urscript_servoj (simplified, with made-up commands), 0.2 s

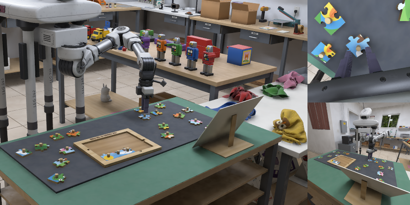R joints -95 107 91 131 77 78 -89, 558 175 56, 1 -1 -100, 82 -57 1, 30. Torso joints 619. Base. Camera 1732 -1289 750, -57 75 -33, 78 62 5
servoj([-1.6635, 1.8651, 1.5853, 2.2809, 1.3499, 1.3600, -1.5601])
rq_move(185)
set_torso([0.619])
set_base([0.000, 0.000, 0.0000])

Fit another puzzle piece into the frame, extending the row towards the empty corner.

servoj([-1.6638, 1.8643, 1.5922, 2.2822, 1.3567, 1.3569, -1.5654])
